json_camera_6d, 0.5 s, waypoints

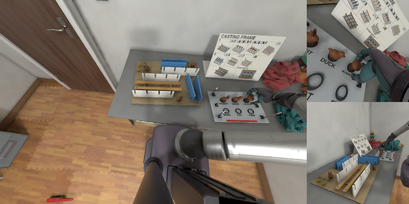R 668 -25 699, 5 38 92, 2 -92 38, 50, tips 15 14 124, 24 79 126, 6 79 125, -10 41 66, -21 39 59. Base. Camera 671, 0 -45 -90
{"arm": {"position": [0.668, -0.025, 0.699], "rotation": [-0.999, 0.001, 0.053, 0.019, -0.924, 0.381], "gripper": 0.050, "thumb": [0.015, 0.014, 0.124], "index": [0.024, 0.079, 0.126], "middle": [0.006, 0.079, 0.125], "ring": [-0.010, 0.041, 0.066], "little": [-0.021, 0.039, 0.059]}, "base": [0.000, 0.000, 0.000]}

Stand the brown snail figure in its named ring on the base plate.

{"arm": {"position": [0.600, -0.063, 0.624], "rotation": [-0.997, 0.065, -0.034, -0.073, -0.919, 0.386], "gripper": 0.044, "thumb": [0.015, 0.019, 0.124], "index": [0.024, 0.073, 0.126], "middle": [0.006, 0.074, 0.125], "ring": [-0.010, 0.041, 0.065], "little": [-0.021, 0.039, 0.059]}, "base": [0.000, 0.000, 0.001]}
